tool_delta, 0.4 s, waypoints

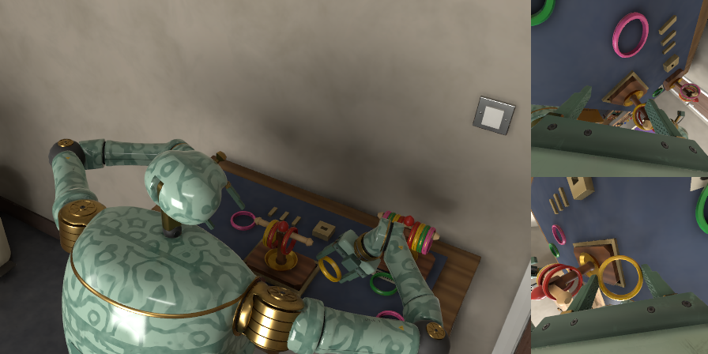R 210 1151 1122, -52 80 29, 71 60 -37, 75. L -73 1131 1291, 61 74 -29, 79 -59 15, 95. Base. Camera 2085, 2 61 79, 100 -3 0

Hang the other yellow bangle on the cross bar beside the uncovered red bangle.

R497487494533493556495 L535466469531525534500 B500500500
